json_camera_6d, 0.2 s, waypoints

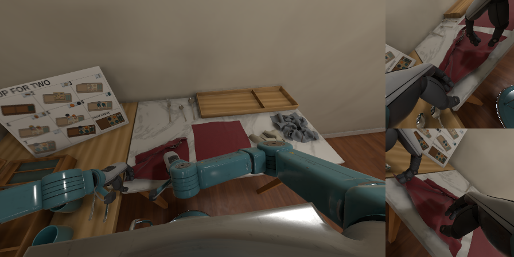R -88 168 525, -10 61 78, -33 -76 56, 25, tips 15 26 124, 21 67 126, 4 67 125. L -249 210 494, 9 75 65, -6 66 -75, 26, tips 15 -27 125, 21 -68 125, 4 -67 126. Base. Camera 1402, 0 -61 -79
{"right": {"position": [-0.088, 0.168, 0.525], "rotation": [-0.939, 0.200, -0.281, -0.329, -0.764, 0.555], "gripper": 0.025, "thumb": [0.015, 0.026, 0.124], "index": [0.021, 0.067, 0.126], "middle": [0.004, 0.067, 0.125]}, "left": {"position": [-0.249, 0.210, 0.494], "rotation": [0.994, -0.028, -0.109, -0.064, 0.660, -0.748], "gripper": 0.026, "thumb": [0.015, -0.027, 0.125], "index": [0.021, -0.068, 0.125], "middle": [0.004, -0.067, 0.126]}, "base": [0.000, 0.000, 0.000]}

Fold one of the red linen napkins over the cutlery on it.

{"right": {"position": [-0.088, 0.168, 0.525], "rotation": [-0.939, 0.199, -0.280, -0.327, -0.765, 0.555], "gripper": 0.026, "thumb": [0.015, 0.026, 0.124], "index": [0.021, 0.067, 0.126], "middle": [0.004, 0.066, 0.125]}, "left": {"position": [-0.255, 0.207, 0.486], "rotation": [0.991, -0.045, -0.125, -0.077, 0.575, -0.814], "gripper": 0.029, "thumb": [0.015, -0.025, 0.125], "index": [0.021, -0.068, 0.125], "middle": [0.004, -0.069, 0.126]}, "base": [0.000, 0.000, 0.000]}
